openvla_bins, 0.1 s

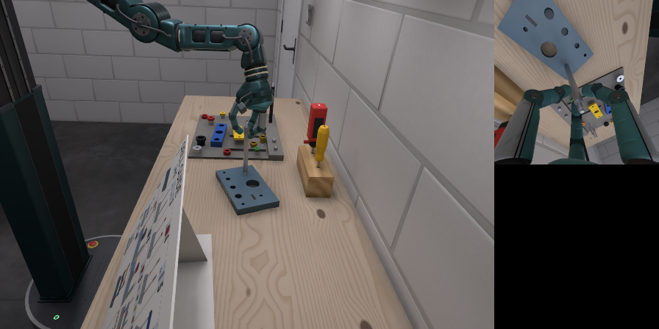R 0 -97 928, -19 73 66, -58 -63 52, 21, tips 0 -19 153, 16 9 152, -16 9 153. Base. Camera 547, 4 -86 -51

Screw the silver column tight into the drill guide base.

129 128 128 129 109 116 35 128 128 128 128 128 128 128 128 128 128 128 128
